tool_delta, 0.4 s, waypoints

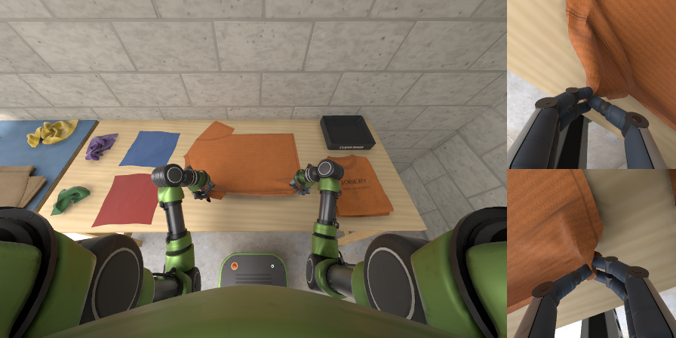R 223 765 354, 0 100 -1, 93 0 -37, 0, tips 0 -7 142, 12 7 144, -12 8 145. L -212 692 305, 0 100 0, 84 -1 54, 0, tips 0 4 141, 12 -7 144, -12 -6 144. Base. Head 0 58. Camera 832, 0 85 53, 100 0 0

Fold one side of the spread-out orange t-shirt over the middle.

R481508525t500516491i500488494m500486494 L456472544500500500500t500486492i500513494m500513494 B500500500
